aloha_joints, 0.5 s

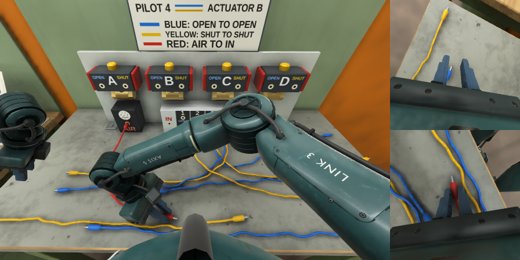R joints 87 -22 -113 76 -76 95 21, 284 84 17, -13 -48 -87, -97 26 0, 13. L joints 119 75 -128 117 -106 102 -38, 355 456 122, -12 49 -86, 98 22 -1, 23. Torso joints 356. Base. Head 0 42. Camera 113 0 490, 74 0 -67, 0 -100 0
[2.071, 1.306, -2.237, 2.039, -1.855, 1.781, -0.667, 0.21, 1.526, -0.390, -1.980, 1.324, -1.319, 1.665, 0.369, 0.12, 0.356, 0.000, 0.000, 0.000, 0.001, 0.734]

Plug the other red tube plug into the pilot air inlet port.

[2.071, 1.306, -2.237, 2.039, -1.855, 1.782, -0.667, 0.21, 1.666, -0.376, -1.882, 1.354, -1.323, 1.767, 0.159, 0.00, 0.356, 0.000, 0.000, 0.000, 0.002, 0.733]
